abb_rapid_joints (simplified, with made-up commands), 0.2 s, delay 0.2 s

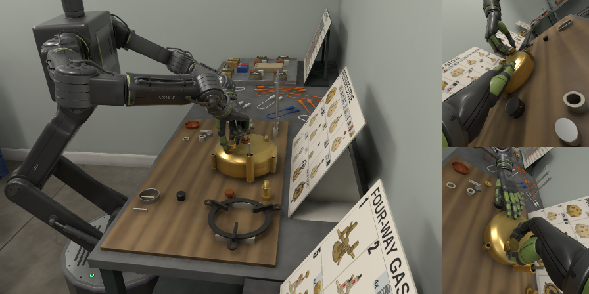R joints 93 68 -103 88 119 -51 -48, 500 -332 108, 0 1 -100, 55 83 1, 28, tips 15 25 125, 24 67 126, 6 68 126, -10 40 66, -22 39 60. L joints 59 9 -75 67 98 -34 -47, 512 -156 28, 9 -40 -91, -16 90 -41, 30, tips 55 -104 74, 27 -143 97, 4 -154 101, -18 -145 97, -40 -123 85. Torso joints 374. Base. Camera 492 -1297 601, -2 89 -46, 100 -1 -5
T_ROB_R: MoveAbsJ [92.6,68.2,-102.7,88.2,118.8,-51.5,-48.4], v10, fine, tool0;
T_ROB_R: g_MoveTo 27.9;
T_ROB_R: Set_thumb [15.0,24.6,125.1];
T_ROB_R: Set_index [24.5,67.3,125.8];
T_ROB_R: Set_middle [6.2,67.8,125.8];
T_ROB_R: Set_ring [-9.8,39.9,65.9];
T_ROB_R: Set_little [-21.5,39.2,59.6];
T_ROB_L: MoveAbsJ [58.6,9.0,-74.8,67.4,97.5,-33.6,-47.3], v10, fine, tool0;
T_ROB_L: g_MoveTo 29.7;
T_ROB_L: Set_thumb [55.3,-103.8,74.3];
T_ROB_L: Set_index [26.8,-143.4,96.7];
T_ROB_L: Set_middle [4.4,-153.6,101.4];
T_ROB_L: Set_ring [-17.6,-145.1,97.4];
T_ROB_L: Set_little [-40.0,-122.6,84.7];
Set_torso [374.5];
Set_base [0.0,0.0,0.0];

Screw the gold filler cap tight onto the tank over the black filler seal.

T_ROB_R: MoveAbsJ [93.2,69.2,-103.8,90.7,115.2,-48.4,-41.3], v50, fine, tool0;
T_ROB_R: g_MoveTo 10.1;
T_ROB_R: Set_thumb [18.1,57.3,111.6];
T_ROB_R: Set_index [21.6,53.0,120.5];
T_ROB_R: Set_middle [5.2,54.4,119.1];
T_ROB_R: Set_ring [-9.8,39.9,61.6];
T_ROB_R: Set_little [-20.4,40.2,55.4];
T_ROB_L: MoveAbsJ [59.9,7.8,-77.3,65.1,95.9,-35.7,-44.4], v60, fine, tool0;
T_ROB_L: g_MoveTo 14.9;
T_ROB_L: Set_thumb [55.0,-104.2,74.4];
T_ROB_L: Set_index [26.6,-141.9,98.7];
T_ROB_L: Set_middle [4.4,-124.9,123.3];
T_ROB_L: Set_ring [-17.1,-144.4,98.5];
T_ROB_L: Set_little [-40.1,-122.6,84.6];
Set_base [0.0,0.2,0.0];
